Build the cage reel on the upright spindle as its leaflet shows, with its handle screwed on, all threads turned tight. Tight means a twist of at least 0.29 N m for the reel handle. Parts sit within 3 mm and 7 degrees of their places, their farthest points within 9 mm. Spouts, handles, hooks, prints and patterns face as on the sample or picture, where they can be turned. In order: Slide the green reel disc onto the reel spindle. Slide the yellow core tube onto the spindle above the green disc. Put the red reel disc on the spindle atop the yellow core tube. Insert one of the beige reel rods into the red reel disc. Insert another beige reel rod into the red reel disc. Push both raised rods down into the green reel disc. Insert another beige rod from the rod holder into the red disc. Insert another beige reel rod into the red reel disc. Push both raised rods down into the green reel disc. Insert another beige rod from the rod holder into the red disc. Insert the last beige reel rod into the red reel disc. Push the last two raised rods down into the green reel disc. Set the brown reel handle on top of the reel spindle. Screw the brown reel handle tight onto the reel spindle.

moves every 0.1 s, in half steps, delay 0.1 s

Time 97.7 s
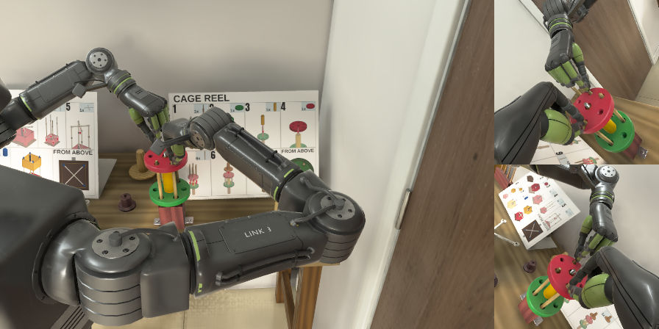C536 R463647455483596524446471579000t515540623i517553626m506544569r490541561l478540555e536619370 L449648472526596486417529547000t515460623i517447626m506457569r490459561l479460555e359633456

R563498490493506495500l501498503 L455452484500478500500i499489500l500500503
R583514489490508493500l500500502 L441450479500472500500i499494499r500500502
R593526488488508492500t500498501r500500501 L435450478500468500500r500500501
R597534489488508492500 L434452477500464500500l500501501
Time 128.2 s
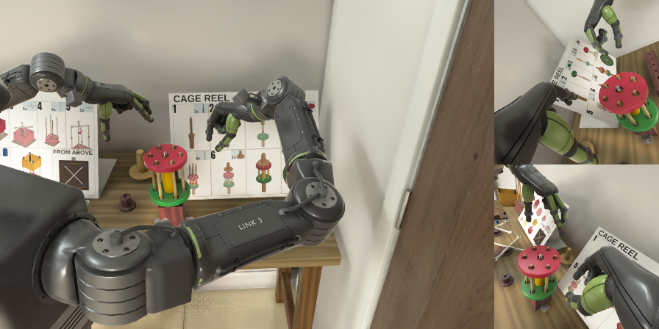C536 R486644466457589488442482580013t515528624i515568626m506544574r490540566l478539560e530621381 L432641476518598511417521448096t515512623i522398626m506399626r490460566l479461560e332626451

hold
R497500498496502502500 L498504503500496500500
R497502498495504504500 L498510511499490502500t500495502i500503500m500506500
R497506498490508508500 L496522524498484503500t500488502i500509500m500512500
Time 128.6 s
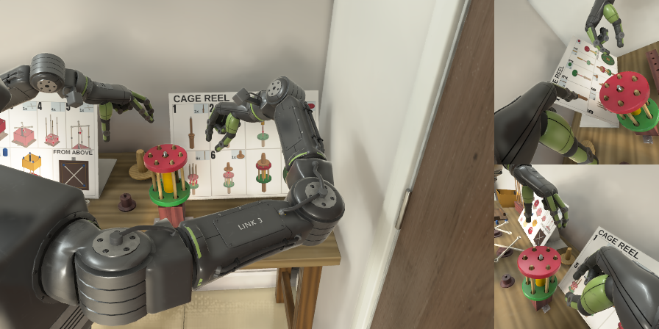C536 R485644466456589487443483581013t515528624i515568626m506544574r490540566l478539560e530621381 L432642476517598511418521447096t515512623i523399626m506394625r490460566l479461560e332626451

R494510498487512513500 L495532535497478505500t500489501m500512500
R493514500484516516500 L495540543497470505500t500488500m500512500
R492516497483518518500 L492544548497466505500i501506499m500512500
R492518497482518519500 L490548551494466505500i500510500m500512500
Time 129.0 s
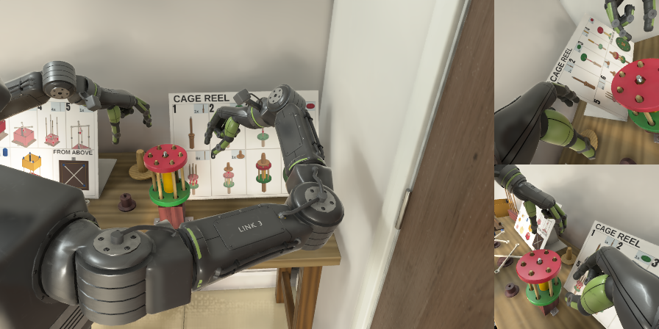C536 R484647466445582483453487587013t515528624i515568626m506544574r490540566l478539560e530623381 L431650485511599511429516431075t515498627i523408626m506409625r490460566l479461560e335628452

R492516497481518521500 L491548552494466505500t500497498i500510500m500505500e525512505
R492516497483518522500 L491548552495464504500t500492500i500503500m500504500e525510505
R491518496485516521500 L492546550495464504500t500495500i500502500
R491518496487516523500e503518485 L491546552495466504500t500495500
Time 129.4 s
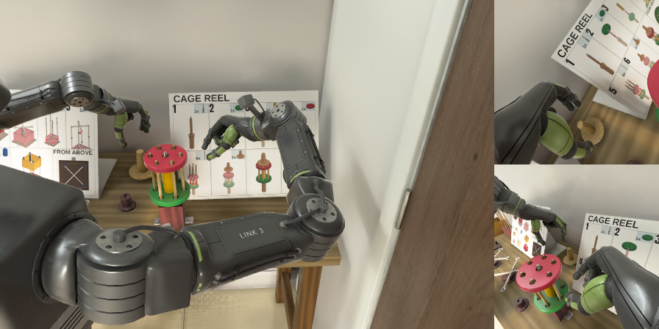C536 R482651466431569481467493594013t515528624i515568626m506544574r490540566l478539560e531628378 L428661497505600508449509414059t515491624i524417626m506417625r490460566l479461560e339631453

R491518496489518524500 L491548552493466503500i500502500m500502500
R491518496489518524500 L492548550493466503500t501488499i500507499m500506499r500500498l500500498
R491518496490516525500 L492544548493468503500t500495500i500502500m500502500r500500499l500500499
R491516496492516526500 L492536540496472502500t500501500i500499500m500498500r500500501l500499500
